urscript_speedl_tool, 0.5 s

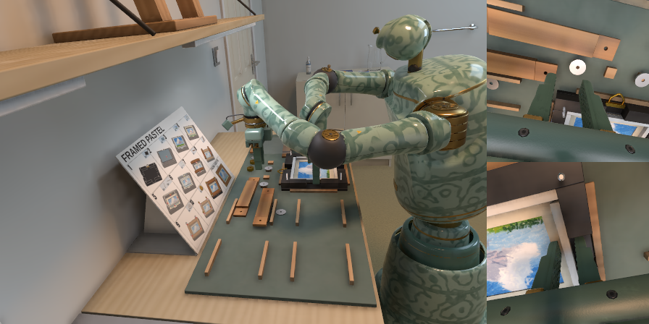R 177 492 964, -1 100 -1, -19 -1 -98, 19. L 8 430 975, 1 100 -1, 21 0 98, 30. Base. Camera 531, -4 40 92, 100 10 0

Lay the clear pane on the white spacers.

speedl(in_tool([-0.004, -0.006, -0.062, 0.00, 0.00, 0.05]), a=5) # right
rq_move(212) # right
speedl(in_tool([0.000, 0.000, 0.000, 0.00, 0.00, 0.00]), a=5) # left
rq_move(186) # left
set_base([0.000, 0.000, 0.000])
